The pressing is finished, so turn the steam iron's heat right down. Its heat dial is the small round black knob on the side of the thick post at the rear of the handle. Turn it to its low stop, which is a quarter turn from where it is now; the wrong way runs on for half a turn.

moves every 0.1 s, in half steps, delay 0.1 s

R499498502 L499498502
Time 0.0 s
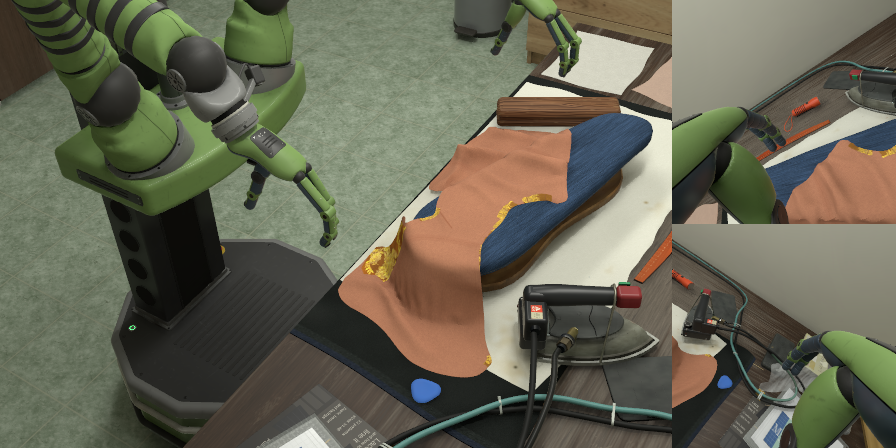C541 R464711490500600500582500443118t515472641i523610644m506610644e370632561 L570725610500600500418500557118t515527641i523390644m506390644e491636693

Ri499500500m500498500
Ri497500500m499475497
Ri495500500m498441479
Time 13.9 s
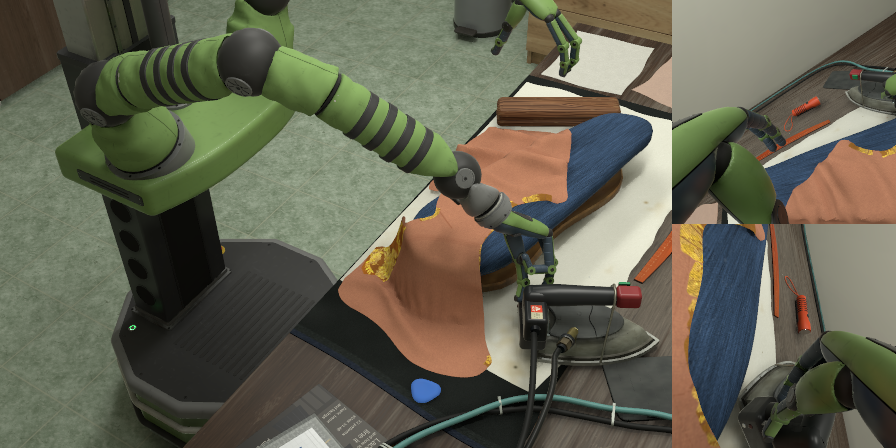C541 R560783518510588453596504527013t517520647i515561644m506534575e450682550 L570725610500600500418500557118t515527641i523390644m506390644e491636693

Rt498497500i500504500
R499494502m501500503
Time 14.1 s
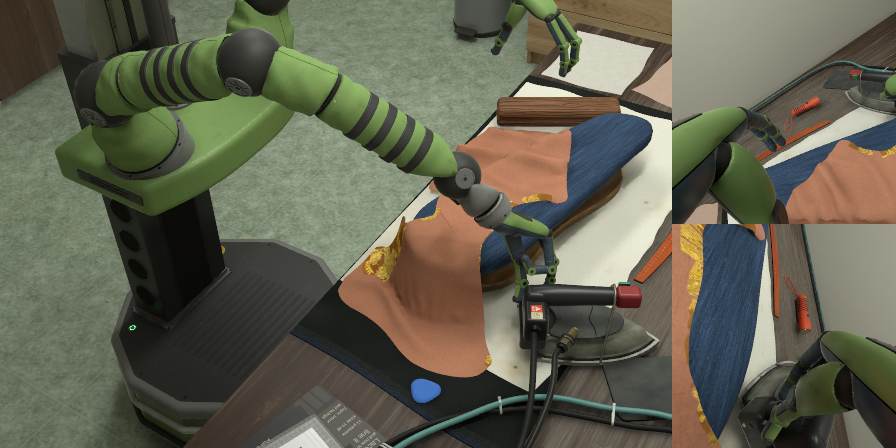C541 R560783518510588453596504527018t517517647i515565644m506534577e450682550 L570725610500600500418500557118t515527641i523390644m506390644e491636693

R496484509
R493472517t498497500i500503500m500500503
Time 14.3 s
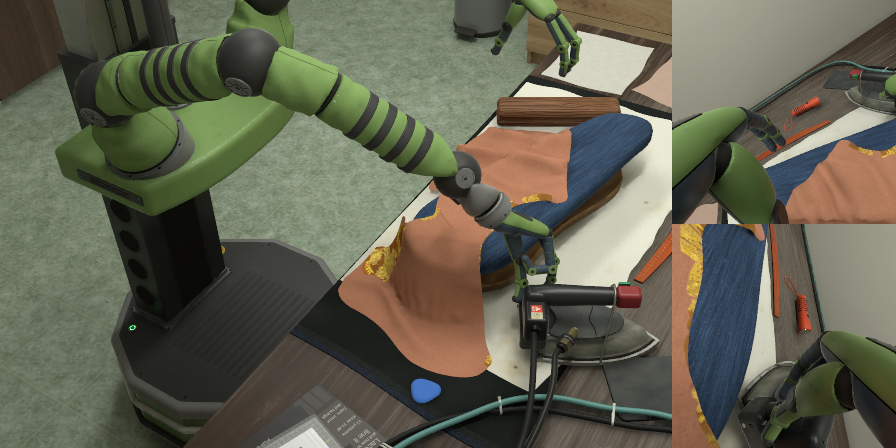C541 R560783518510588453596504527018t517517647i515566644m506534578e450682550 L570725610500600500418500557118t515527641i523390644m506390644e491636693

R491454528502506501500t498491499i500508500
R489436534504512501500t498489499i500510500
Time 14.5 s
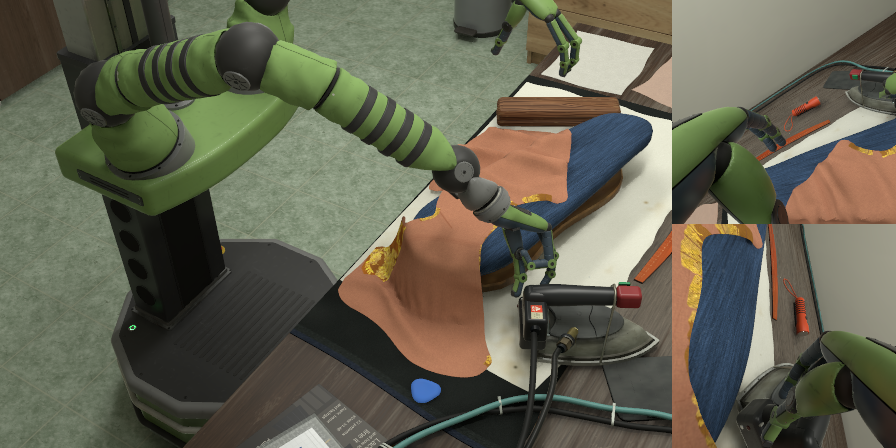C541 R559780520510588453596504527020t516515647i515567644m506534578e450680551 L570725610500600500418500557118t515527641i523390644m506390644e491636694

R486420539508518503500
R483410539511524502500e479448524
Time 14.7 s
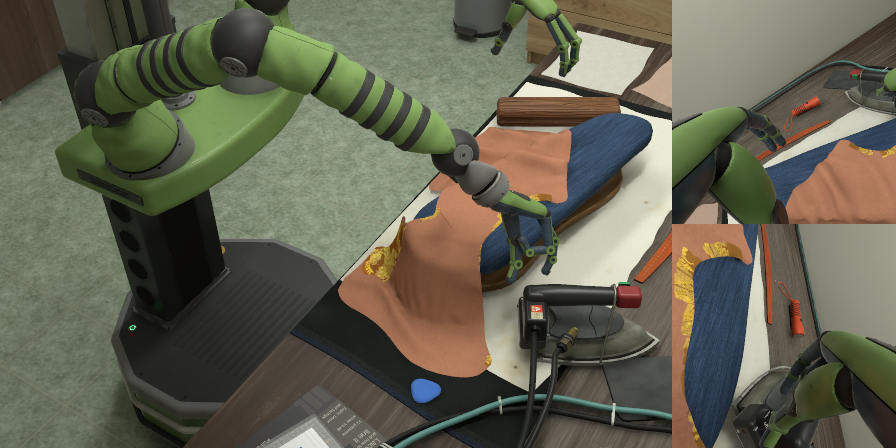C541 R558774524507589454597503523031t516508646i515574644m506534580e449675553 L570725610500600500418500557118t515527641i523390644m506390644e491636694

R480410537511530502500e478450526
R477416530512532501500e481454528
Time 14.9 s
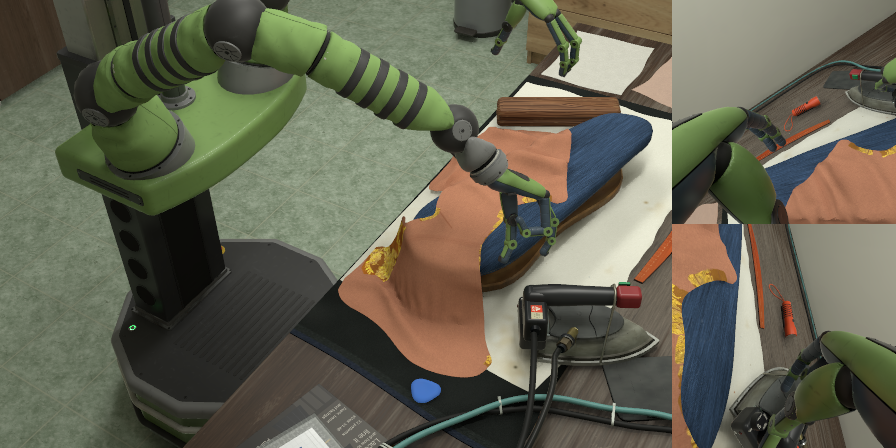C541 R556765527503590457599504515034t515506646i515576644m506534580e447670556 L570725610500600500418500557118t515527641i523390644m506390644e491636694

R478430522509530501500e483464525
R483446515507524500500e488474518
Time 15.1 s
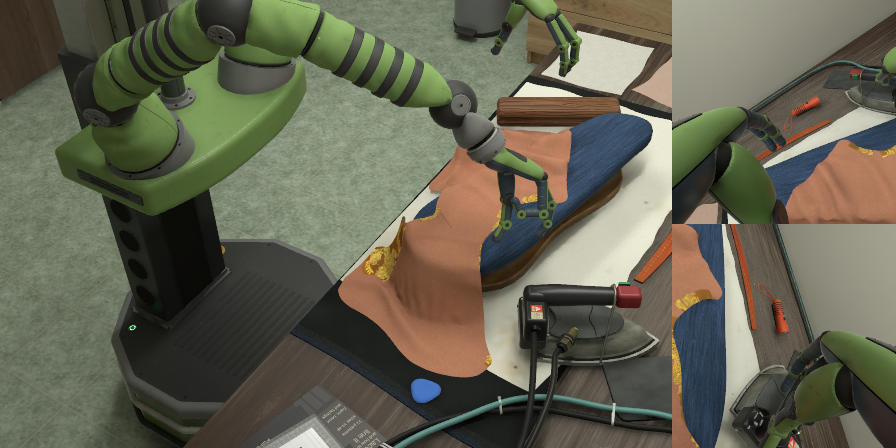C541 R554758530499592460600503504034t515506646i515576644m506534580e444665559 L570725610500600500418500557118t515527641i523390644m506390644e491636693

R489470509504514501500e496488509
Re499496504
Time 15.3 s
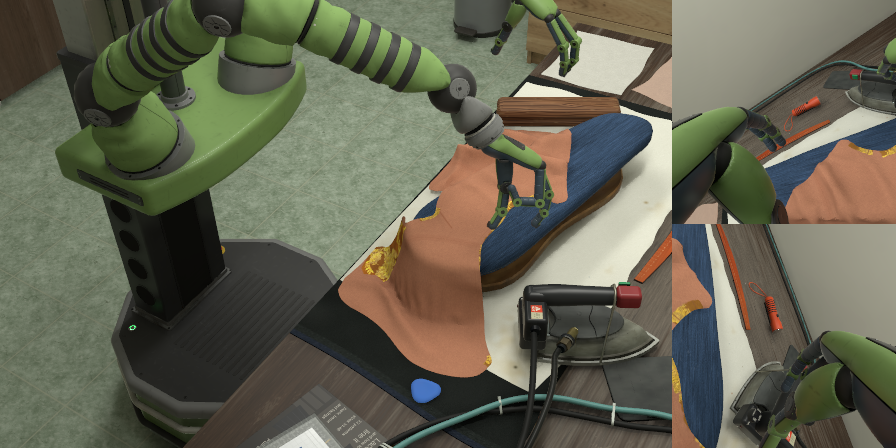C541 R553754532496593462600503497034t515506646i515576644m506534580e443662561 L570725610500600500418500557118t515527641i523390644m506390644e491636693

hold
hold
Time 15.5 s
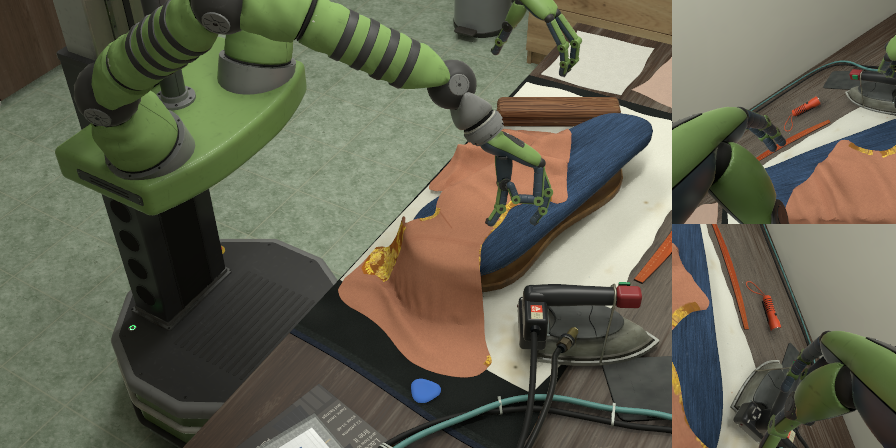C541 R552753532495593463600504496034t515506646i515576644m506534580e442661561 L570725610500600500418500557118t515527641i523390644m506390644e491636693

hold
hold
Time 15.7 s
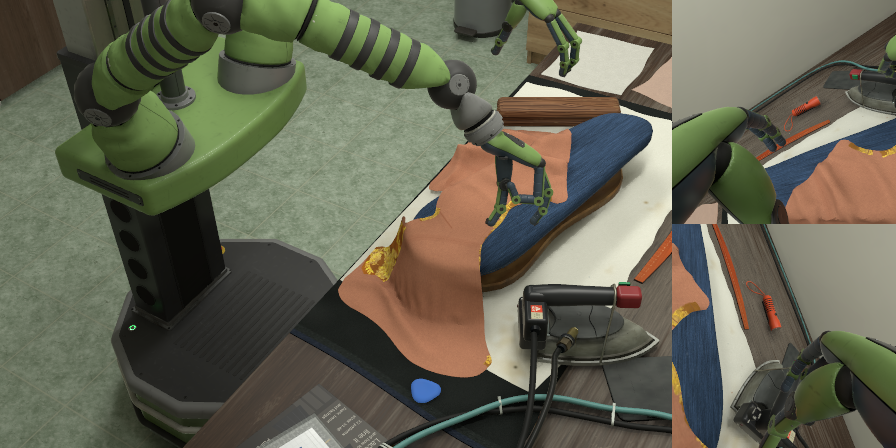C541 R552753532495593463600504496034t515506646i515576644m506534580e442661561 L570725610500600500418500557118t515527641i523390644m506390644e491636693

hold
hold
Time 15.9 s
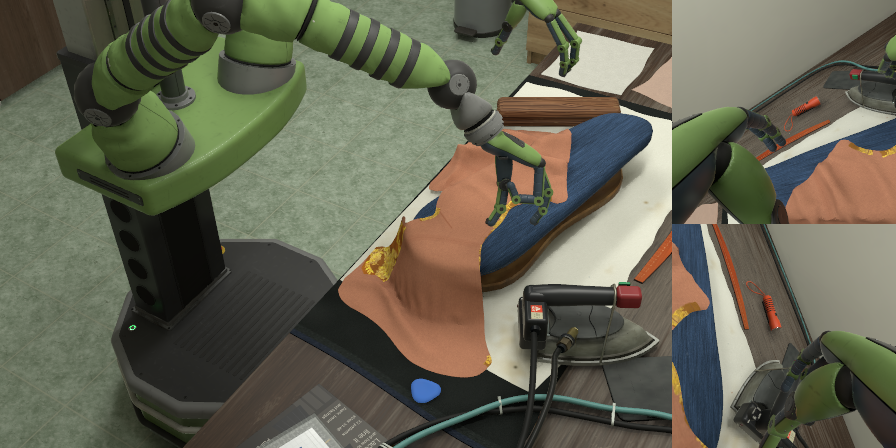C541 R552753532495593463600504496034t515506646i515576644m506534580e442661561 L570725610500600500418500557118t515527641i523390644m506390644e491636693

hold
hold
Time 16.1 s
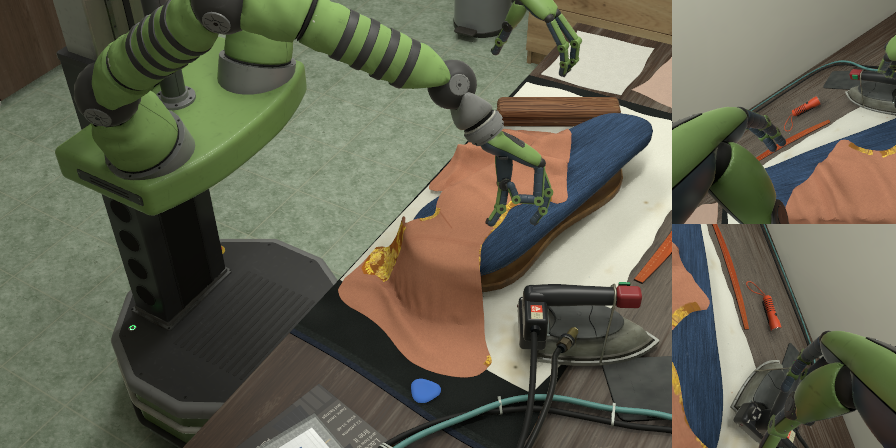C541 R552753532495593463600504496034t515506646i515576644m506534580e442661561 L570725610500600500418500557118t515527641i523390644m506390644e491636693

hold
hold
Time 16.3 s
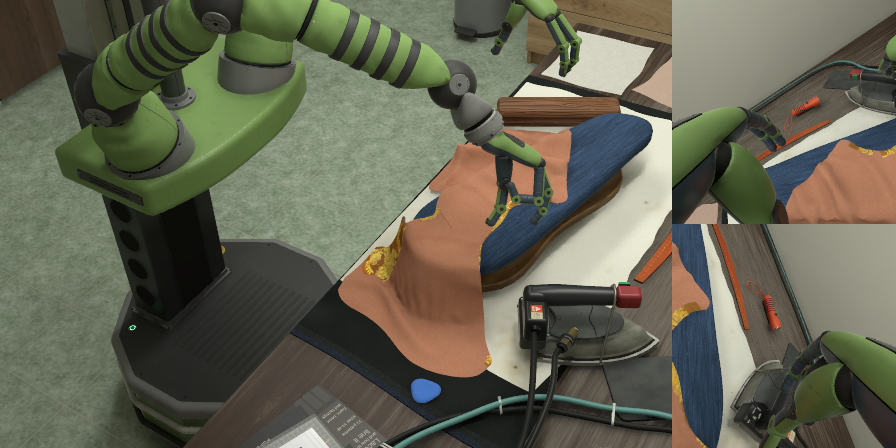C541 R552753532495593463600504496034t515506646i515576644m506534580e442661561 L570725610500600500418500557118t515527641i523390644m506390644e491636693

hold
hold
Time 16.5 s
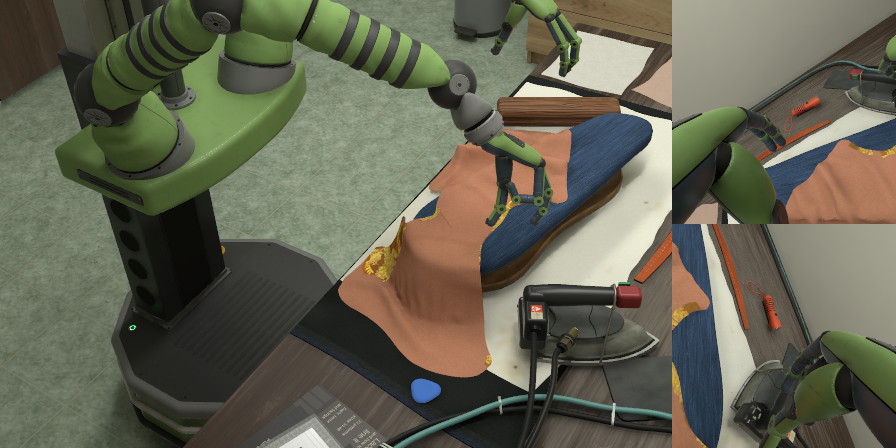C541 R552753532495593463600504496034t515506646i515576644m506534580e442661561 L570725610500600500418500557118t515527641i523390644m506390644e491636693

hold
hold
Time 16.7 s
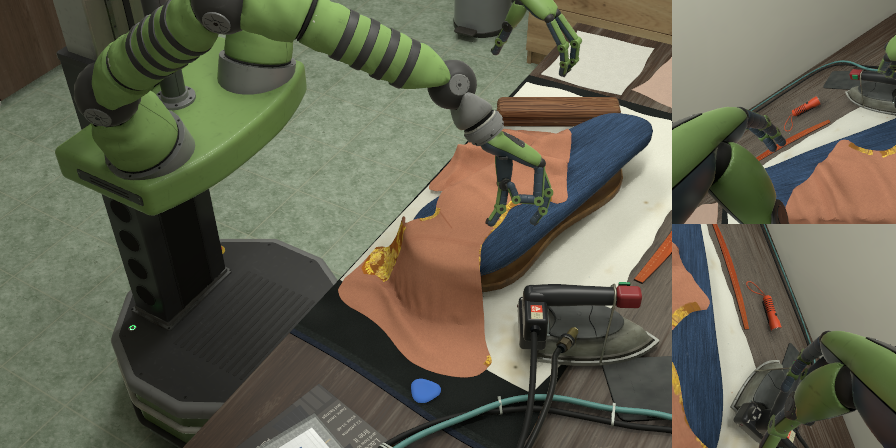C541 R552753532495593463600504496034t515506646i515576644m506534580e442661561 L570725610500600500418500557118t515527641i523390644m506390644e491636693

hold
hold
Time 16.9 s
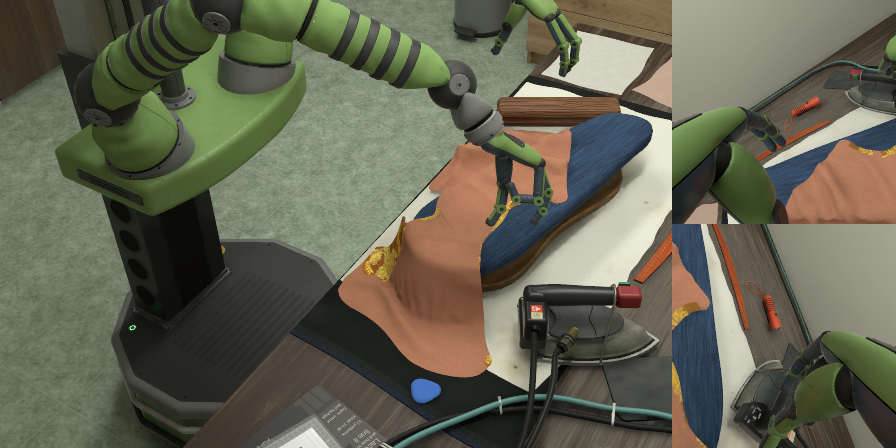C541 R552753532495593463600504496034t515506646i515576644m506534580e442661561 L570725610500600500418500557118t515527641i523390644m506390644e491636693

done
